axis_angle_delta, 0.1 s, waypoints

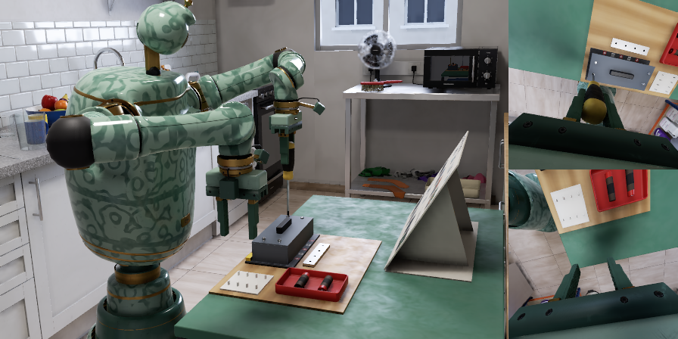R 417 -338 177, 0 1 -100, 99 -11 0, 50. L 411 104 223, 0 -3 -100, -12 -99 3, 29. Base. Camera 768 -1375 568, -28 93 -24, 96 28 -3

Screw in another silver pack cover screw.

right position: 0.0 0.1 0.1
left position: 0.1 0.1 -0.1; rotation: -0.01 -0.02 -1.00 29.5; gripper: 0.0
base: 0.0 0.0 0.0
